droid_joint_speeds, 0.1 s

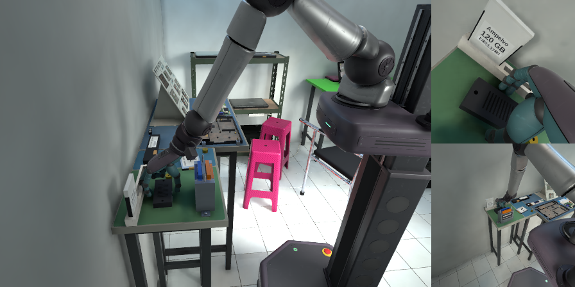R joints -25 63 -17 94 -35 -17 46, 609 142 19, 0 0 -100, 97 25 0, 66, tips 15 6 124, 24 87 126, 7 86 125, -10 40 66, -21 39 59. Torso joints 784. Base. Camera 390 733 502, 9 -88 -47, -99 -11 1

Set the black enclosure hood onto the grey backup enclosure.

[-0.03, 0.01, -0.01, 0.00, 0.03, -0.01, 0.00, 0.38, 0.001, 0.060, 0.000, 0.000, -0.041, 0.000, 0.010, -0.070, 0.000, 0.000, 0.000, 0.000, 0.000, 0.000, 0.000, 0.000, 0.000, 0.000, 0.00]
